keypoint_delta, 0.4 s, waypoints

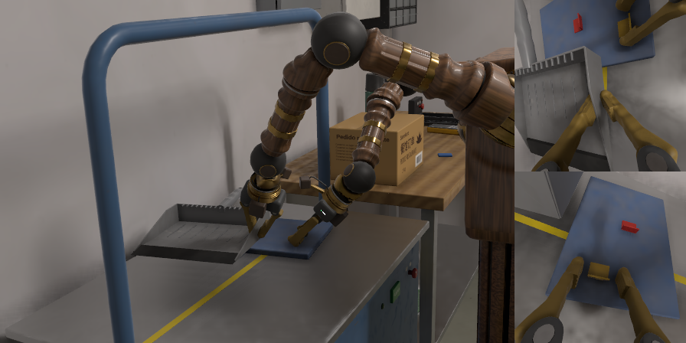R 75 545 1418, -65 72 26, 38 0 92, 54. L -23 487 1307, -14 87 47, 93 28 -24, 3. Camera 581, -1 26 97, 100 5 0

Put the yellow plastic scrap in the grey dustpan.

R500500499508500523491499480 L501500500494497501502499499
